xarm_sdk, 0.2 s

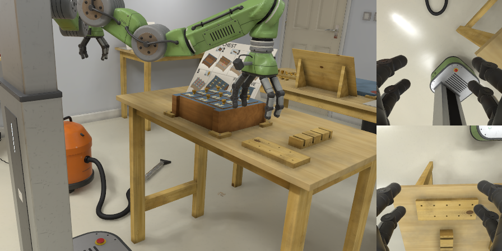R 325 -512 175, 0 0 -100, 0 100 0, 99, tips 18 -58 147, 18 58 147, -18 57 147, -18 -57 147. L 325 512 176, 0 0 -100, 64 -77 0, 83, tips 18 49 146, 18 -50 146, -18 -49 147, -18 50 147. Base. Camera -399 -1126 435, 59 74 -32, 79 -62 4
right.set_servo_cartesian([325.3, -512.2, 174.9, -179.8, 0.0, 179.9])
right.set_gripper_position(670)
right.move_thumb(18.3, -57.5, 146.5)
right.move_index(18.4, 57.9, 146.8)
right.move_middle(-18.4, 57.4, 147.0)
right.move_ring(-18.4, -57.3, 146.9)
left.set_servo_cartesian([325.3, 511.8, 175.7, 179.9, -0.1, 40.0])
left.set_gripper_position(559)
left.move_thumb(18.5, 49.4, 146.4)
left.move_index(18.4, -49.6, 146.1)
left.move_middle(-18.4, -49.2, 146.8)
left.move_ring(-18.4, 49.9, 146.9)
base.move(0.0, 0.0, 0.0)

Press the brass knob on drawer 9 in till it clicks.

finish()
